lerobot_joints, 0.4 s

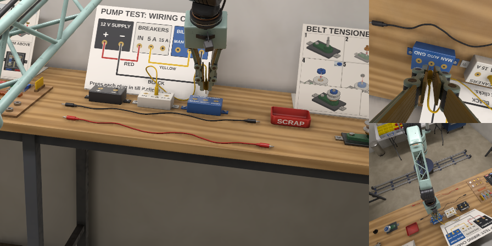R joints 11 63 58 5 34 -19, 1184 -209 102, 43 -3 -90, -6 100 -7, 11. Torso joints 170. Camera -377 -323 586, 92 10 -37, 14 -99 7
{"j1.pos": 11.1, "j2.pos": 62.7, "j3.pos": 57.6, "j4.pos": 5.2, "j5.pos": 34.1, "j6.pos": -19.1, "grip.pos": 6, "t1.pos": 169.8}

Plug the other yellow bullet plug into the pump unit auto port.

{"j1.pos": 12.0, "j2.pos": 62.0, "j3.pos": 62.0, "j4.pos": 12.8, "j5.pos": 27.4, "j6.pos": -22.0, "grip.pos": 0, "t1.pos": 169.9}
